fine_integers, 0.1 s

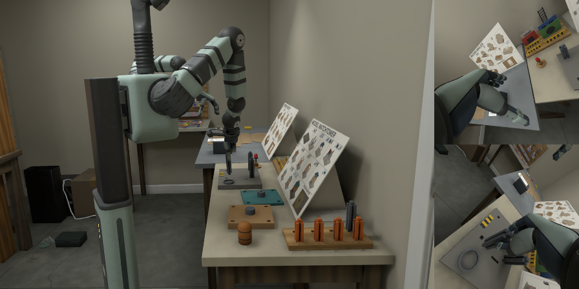R 375 -11 914, 0 0 -100, 50 86 0, 8, tips 12 25 104, 13 55 105, 6 37 59, -8 34 53. L 422 255 1073, 0 0 -100, -100 0 0, 81, tips 13 10 103, 18 -89 104, 3 -89 105, -11 -90 102. Base. Camera -286 -1162 1267, 46 86 -22, 88 -47 -4
37458,-1108,91412,-8164,-30307,-22,794,1245,2519,10427,1255,5472,10508,570,3675,5921,-827,3371,5252,42175,25512,107268,22210,-22202,-39,8060,1260,1027,10332,1775,-8899,10427,338,-8948,10526,-1057,-9014,10208,0,0,0

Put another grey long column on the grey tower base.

37361,955,90359,-8173,-30316,-84,0,1256,2839,10362,1252,5165,10440,562,3671,5905,-830,3373,5243,42171,25489,107278,22206,-22204,-35,8060,1259,1027,10332,1776,-8898,10428,338,-8947,10526,-1057,-9014,10208,-3,8,-1
